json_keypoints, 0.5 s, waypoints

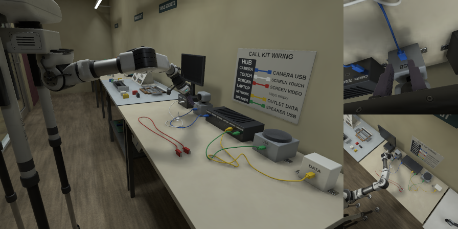R 890 194 89, 55 2 -83, -5 100 -1, 28. Base. Camera 488 -894 425, 23 91 -34, 97 -24 2
{"arm": {"points": [823.6, 190.9, 189.3, 890.9, 169.7, 89.3, 888.3, 217.5, 88.9]}, "base": [0.0, 0.0, 0.000]}

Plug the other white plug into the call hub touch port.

{"arm": {"points": [807.9, 207.0, 213.9, 858.9, 165.1, 110.9, 873.2, 210.8, 110.5]}, "base": [0.1, 0.0, 0.000]}
